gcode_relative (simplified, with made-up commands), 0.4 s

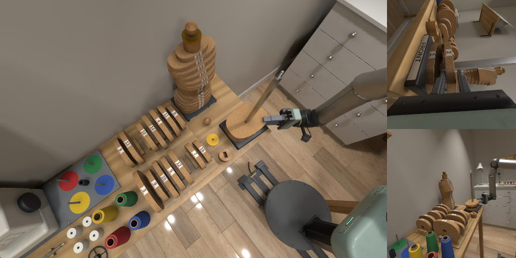R 554 58 72, 56 83 0, 1 -1 100, 25. Base. Camera 505 449 756, 28 -19 -94, -61 -79 -2

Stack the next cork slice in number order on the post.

G91 G1 X-0.5 Y-0.1 Z-7.9 A0.0 B0.0 C0.0 S25.5
